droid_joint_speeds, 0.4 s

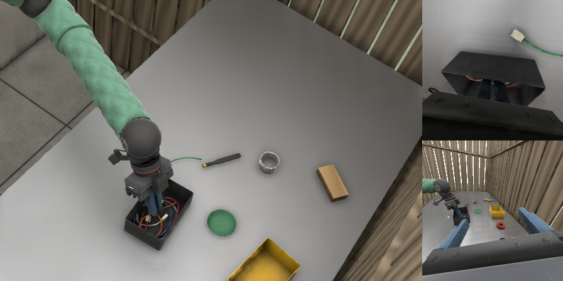R joints 23 -1 -5 86 80 -71 92, 863 20 244, 28 96 -7, 91 -24 33, 110. L joints 10 40 -19 101 39 -72 20, 741 394 33, 39 -12 -91, 7 99 -10, 9. Torso joints 916. Camera 1108 -235 1405, -23 52 -82, 79 59 16

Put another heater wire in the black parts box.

[0.00, 0.00, 0.00, 0.00, 0.00, 0.00, 0.00, 0.00, 0.00, 0.00, 0.00, 0.00, 0.00, 0.00, 0.00, 0.77, 0.000]
